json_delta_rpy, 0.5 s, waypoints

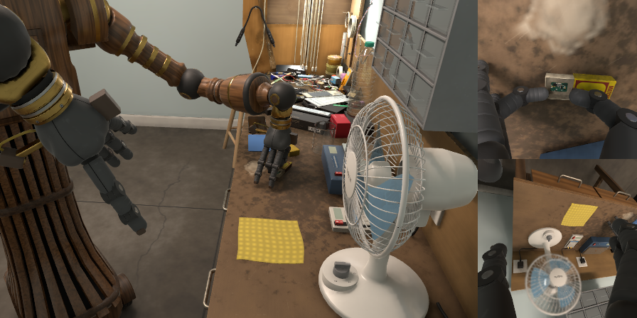R 748 21 315, 3 49 -87, -92 36 17, 126, tips 0 -76 145, 23 74 146, 0 74 146, -23 102 129. L 510 572 17, 0 0 -100, -32 95 0, 23, tips 0 23 129, 23 -87 141, 0 -18 130, -23 -82 142. Camera 1175 -144 596, -67 56 -49, 64 77 1

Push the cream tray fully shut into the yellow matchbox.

{"right": {"position": {"x": 0.1, "y": -0.2, "z": 0.1}, "thumb": {"thumb_x": 0.0, "thumb_y": 0.9, "thumb_z": -0.1}, "index": {"index_x": 0.0, "index_y": 0.4, "index_z": -0.2}, "middle": {"middle_x": 0.0, "middle_y": 0.4, "middle_z": -0.2}, "ring": {"ring_x": 0.0, "ring_y": -0.4, "ring_z": 0.7}}, "left": {"position": {"x": -1.1, "y": 1.6, "z": 11.7}, "grip": 0.20, "thumb": {"thumb_x": 0.0, "thumb_y": 0.0, "thumb_z": -0.1}, "index": {"index_x": 0.0, "index_y": -14.9, "index_z": -11.3}, "middle": {"middle_x": 0.0, "middle_y": -2.3, "middle_z": 0.0}, "ring": {"ring_x": 0.0, "ring_y": -19.2, "ring_z": -13.0}}}
